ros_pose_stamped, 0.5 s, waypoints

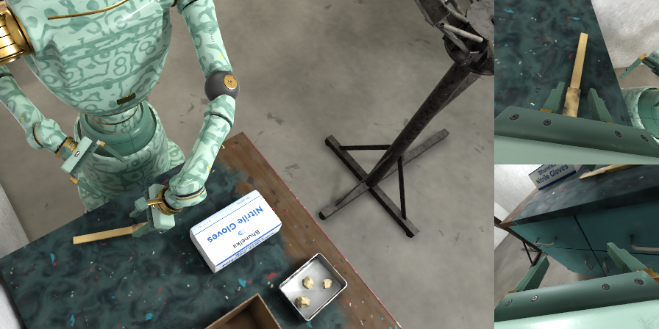R 296 -145 742, 75 48 -46, 43 -88 -22, 110. L 502 -158 814, -24 -61 -76, -93 36 1, 45. Camera 939 -266 1871, -35 37 -86, 58 81 12
right_pose: {position: {x: 0.2960, y: -0.1450, z: 0.7419}, orientation: {x: -0.843, y: -0.139, z: -0.476, w: 0.207}}
right_gripper: {position: 0.1100}
left_pose: {position: {x: 0.5022, y: -0.1580, z: 0.8135}, orientation: {x: 0.529, y: -0.774, z: 0.194, w: 0.289}}
left_gripper: {position: 0.0445}

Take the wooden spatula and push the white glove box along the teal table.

right_pose: {position: {x: 0.2961, y: -0.1450, z: 0.7417}, orientation: {x: -0.843, y: -0.139, z: -0.476, w: 0.207}}
left_pose: {position: {x: 0.4921, y: -0.1870, z: 0.8192}, orientation: {x: 0.529, y: -0.774, z: 0.194, w: 0.289}}
left_gripper: {position: 0.0620}
